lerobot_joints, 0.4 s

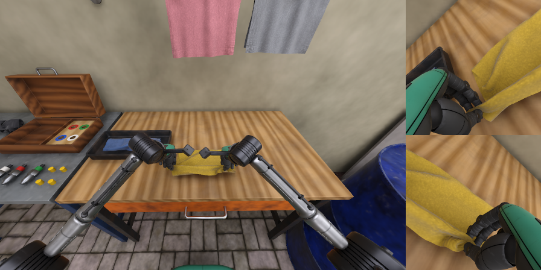R joints 29 26 -38 120 13 -95 44, 459 -91 856, -7 0 -100, 100 1 -7, 0, tips 18 44 122, 24 58 126, 4 57 125, -13 52 122, -28 54 109. L joints 26 28 -31 123 16 -95 40, 458 123 866, -7 -1 -100, -100 0 7, 0, tips 16 -42 123, 22 -57 125, 4 -56 125, -13 -52 122, -27 -54 109. Torso joints 250. Base. Head 0 34. Camera 140 0 1311, 75 0 -66, 0 -100 0
{"right_j1.pos": 28.9, "right_j2.pos": 26.0, "right_j3.pos": -37.8, "right_j4.pos": 120.3, "right_j5.pos": 13.3, "right_j6.pos": -94.9, "right_j7.pos": 44.2, "right_grip.pos": 0, "right_thumb_x.pos": 18.0, "right_thumb_y.pos": 44.3, "right_thumb_z.pos": 122.1, "right_index_x.pos": 23.7, "right_index_y.pos": 58.3, "right_index_z.pos": 125.7, "right_middle_x.pos": 4.2, "right_middle_y.pos": 57.4, "right_middle_z.pos": 125.1, "right_ring_x.pos": -12.8, "right_ring_y.pos": 52.1, "right_ring_z.pos": 122.0, "right_little_x.pos": -27.8, "right_little_y.pos": 53.7, "right_little_z.pos": 109.0, "left_j1.pos": 25.7, "left_j2.pos": 28.2, "left_j3.pos": -31.4, "left_j4.pos": 123.0, "left_j5.pos": 15.8, "left_j6.pos": -95.2, "left_j7.pos": 40.3, "left_grip.pos": 0, "left_thumb_x.pos": 16.1, "left_thumb_y.pos": -42.5, "left_thumb_z.pos": 122.6, "left_index_x.pos": 21.7, "left_index_y.pos": -56.7, "left_index_z.pos": 124.9, "left_middle_x.pos": 4.4, "left_middle_y.pos": -55.9, "left_middle_z.pos": 124.5, "left_ring_x.pos": -12.5, "left_ring_y.pos": -51.6, "left_ring_z.pos": 121.6, "left_little_x.pos": -27.1, "left_little_y.pos": -53.6, "left_little_z.pos": 109.2, "t1.pos": 250.1, "forward.pos": 0.0, "left.pos": 0.0, "turn_left.pos": 0.0, "pan.pos": -0.1, "tilt.pos": 34.5}

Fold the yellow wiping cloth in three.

{"right_j1.pos": 31.8, "right_j2.pos": 25.2, "right_j3.pos": -36.6, "right_j4.pos": 117.0, "right_j5.pos": 16.7, "right_j6.pos": -95.7, "right_j7.pos": 41.0, "right_grip.pos": 0, "right_thumb_x.pos": 19.1, "right_thumb_y.pos": 69.9, "right_thumb_z.pos": 108.4, "right_index_x.pos": 20.2, "right_index_y.pos": 39.4, "right_index_z.pos": 117.5, "right_middle_x.pos": 4.8, "right_middle_y.pos": 48.8, "right_middle_z.pos": 120.8, "right_ring_x.pos": -12.8, "right_ring_y.pos": 52.8, "right_ring_z.pos": 122.0, "right_little_x.pos": -27.7, "right_little_y.pos": 53.7, "right_little_z.pos": 109.0, "left_j1.pos": 29.0, "left_j2.pos": 26.4, "left_j3.pos": -31.3, "left_j4.pos": 119.2, "left_j5.pos": 18.5, "left_j6.pos": -96.3, "left_j7.pos": 37.9, "left_grip.pos": 0, "left_thumb_x.pos": 19.4, "left_thumb_y.pos": -70.1, "left_thumb_z.pos": 107.7, "left_index_x.pos": 20.0, "left_index_y.pos": -39.8, "left_index_z.pos": 117.8, "left_middle_x.pos": 4.9, "left_middle_y.pos": -48.7, "left_middle_z.pos": 121.3, "left_ring_x.pos": -12.5, "left_ring_y.pos": -51.5, "left_ring_z.pos": 121.6, "left_little_x.pos": -27.1, "left_little_y.pos": -54.0, "left_little_z.pos": 109.2, "t1.pos": 250.1, "forward.pos": 0.1, "left.pos": 0.0, "turn_left.pos": 0.0, "pan.pos": -0.1, "tilt.pos": 34.4}
